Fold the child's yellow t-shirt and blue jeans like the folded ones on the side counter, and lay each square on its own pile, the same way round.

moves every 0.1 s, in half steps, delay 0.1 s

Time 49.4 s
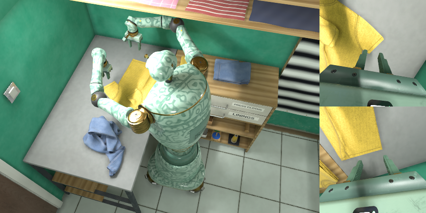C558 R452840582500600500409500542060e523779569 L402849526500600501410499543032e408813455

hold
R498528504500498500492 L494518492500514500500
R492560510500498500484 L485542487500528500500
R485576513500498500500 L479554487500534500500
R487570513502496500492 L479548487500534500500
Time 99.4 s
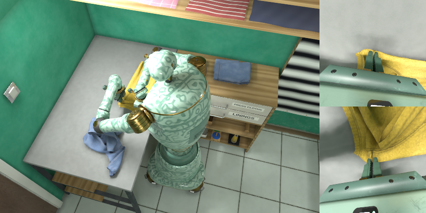C558 R462879479493600503537500593002e492817545 L426879495501600500538500592004e408842428

hold
R502486502498502500500 L500486498496500504500
R502470504494502500500 L500466500494500506500
R504458508492500502500 L502452506492500504500
R508454510492500504500 L504450510492500504500
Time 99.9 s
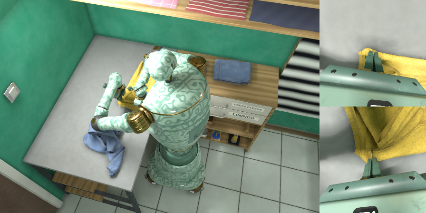C558 R462873480492600499538504592002e494815548 L426872496498600496538504592003e404835431

R509450514494500504500 L505450514492500504500
R507452518494500502500 L507450516492500502500
R509454520492500502500 L509452520492500502500e490434540
R511454525492500502500 L511454523494500504500
R513456529494500502500 L513454527494500504500
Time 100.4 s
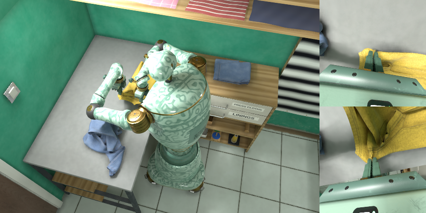C558 R464860486489599492538512592002e500809556 L428859501495599489538512592003e401818442

R515458531494500502500 L513456529492500504500
R516460535492500504500 L514458535492500504500
R516462537492500504500 L516462537494500502500e518444547
R518464539494500502500 L516464537494500504500
R518468541494500502500 L516466539494500504500
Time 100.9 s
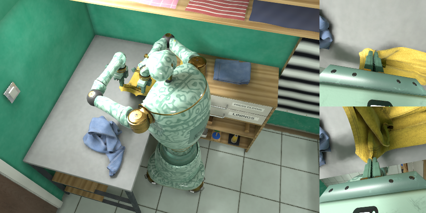C558 R468849495487598485538519591002e512805565 L431848510492598482537519591003e405803455

R518470543494500504500 L520470543494500504500
R520474547492500504500 L520474545494500504500e542454548
R522476549492500502500 L520476547494500504500
R522478549494500502500 L520476549494500504500
R522482551494500502500 L522482547494500504500
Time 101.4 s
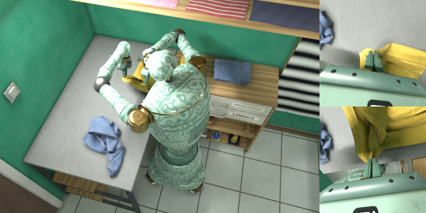C558 R474842508484596479537526589002e530803572 L437841523490596476536527589003e418793469

R520486549494500502500 L520486545494500504500
R513492529496500502500 L513492529
hold
hold
hold
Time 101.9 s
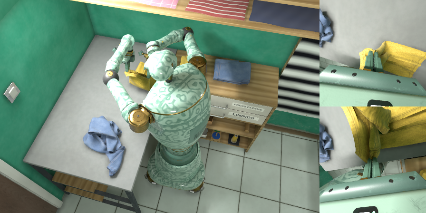C558 R476840515483595476537529588002e540803574 L439839529488596473536529589003e426791475

hold
L502498500
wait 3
R502498500
hold
R500500498 L500500498
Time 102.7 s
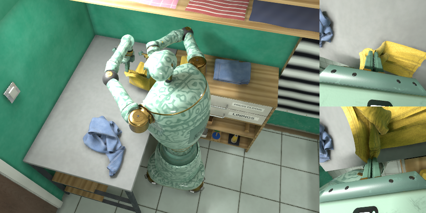C558 R477840515483595476537529588002e540803574 L439839529488596473536529589003e426791475

R498500498 L498500496 B500500498
R496500496 L496498494 B500500497
R496498496500498500500 L494498492498498500500 B500500496
R494498494500496500500 L492498492 B501499494
R492498492 L490500490500498500500 B501499492
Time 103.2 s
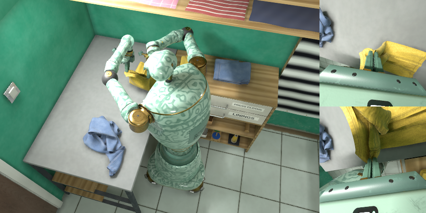C558 R476840515483596476537529588002e540803574 L439839529488595472536530588003e425790475

R492500492500496500500 L491500488500496500500 B501500491
R490500490500496500500 L489498483500496500500 B501500491
R489498487500496500500 L487498483500496500500 B501499490
R489498487500496500500 L485500483500494500500 B501499488
R489500487500494502500 L485498481500494500500 B501499486
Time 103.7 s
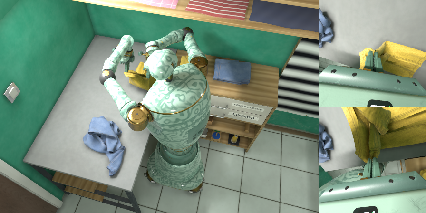C558 R476840515483596476537529588002e540803573 L439840529488596473536530589003e421790476

R485500485500494502500 L481498477500494500500 B501499485
R485498485500494500500 L481498475498494500500 B501499485
R483498485500494500500 L481498475498494500500 B501499484
R483500483500492500500 L477498475500494500500 B501499482
R483500481498492500500 L477500473500492500500 B501499481
